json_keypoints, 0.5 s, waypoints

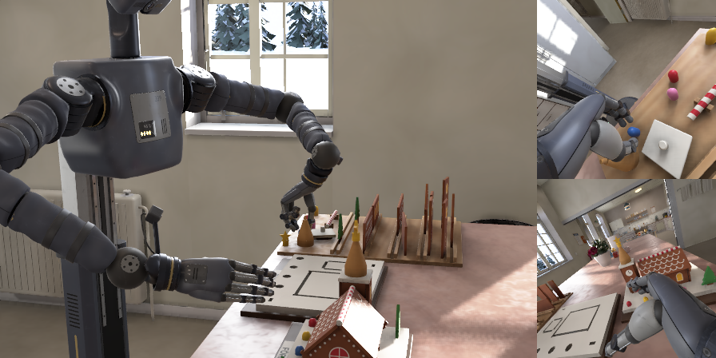R 533 -234 1025, 13 89 -44, 98 -4 20, 96, tips 15 -12 123, 21 106 124, 4 106 125, -13 107 122, -28 104 102. L 339 338 949, 12 0 -99, 99 2 12, 26, tips 15 -26 124, 24 -67 125, 6 -68 125, -10 -40 66, -21 -39 60. Base. Camera 1211 -1238 1480, -51 83 -22, 85 52 -2
{"right": {"points": [517.4, -340.7, 1077.9, 476.1, -231.9, 1013.0, 589.6, -236.8, 1036.1], "thumb": [15.0, -12.0, 123.1], "index": [21.1, 105.7, 124.2], "middle": [4.0, 106.4, 125.3], "ring": [-12.5, 106.7, 121.6], "little": [-28.1, 104.4, 102.2]}, "left": {"points": [324.6, 337.6, 1067.9, 361.5, 338.4, 951.4, 315.6, 337.6, 946.1], "thumb": [15.2, -26.0, 123.9], "index": [23.6, -66.8, 125.2], "middle": [5.8, -67.6, 124.9], "ring": [-10.2, -39.7, 65.8], "little": [-21.1, -39.0, 59.9]}, "base": [0.0, 0.0, 0.000]}

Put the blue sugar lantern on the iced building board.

{"right": {"points": [517.4, -340.6, 1077.7, 476.1, -231.8, 1012.9, 589.6, -236.7, 1036.0], "index": [21.1, 105.6, 124.3], "ring": [-12.6, 106.7, 121.6]}, "left": {"points": [323.8, 336.9, 1058.7, 355.5, 337.3, 941.7, 321.7, 336.7, 937.6], "thumb": [15.3, -31.2, 124.0], "index": [23.6, -59.1, 125.2], "middle": [5.8, -59.8, 124.9], "ring": [-10.3, -39.7, 65.7], "little": [-21.4, -39.0, 60.2]}}
